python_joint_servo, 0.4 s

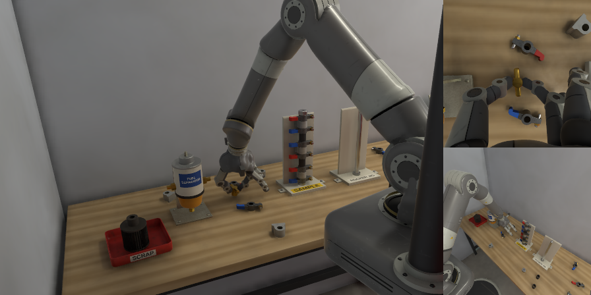R joints -10 40 0 107 -41 19 143, 680 61 45, 36 -10 -93, -26 -97 1, 15, tips 0 -20 175, 30 109 170, 0 18 178, -30 104 172. Torso joints 751. Camera -330 645 642, 82 -44 -36, -49 -87 -6
arm.servo_j([-0.168, 0.696, 0.003, 1.863, -0.713, 0.330, 2.495])
arm.gripper.move(0.015)
arm.move_thumb(0.000, -0.020, 0.175)
arm.move_index(0.030, 0.109, 0.170)
arm.move_middle(0.000, 0.018, 0.178)
arm.move_ring(-0.030, 0.104, 0.172)
torso.move(0.751)

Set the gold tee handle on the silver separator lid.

arm.servo_j([-0.047, 0.544, 0.156, 1.868, -0.696, 0.504, 2.305])
arm.gripper.move(0.000)
arm.move_thumb(0.000, 0.000, 0.166)
arm.move_index(0.030, 0.108, 0.171)
arm.move_middle(0.000, -0.014, 0.162)
arm.move_ring(-0.030, 0.096, 0.176)
torso.move(0.752)
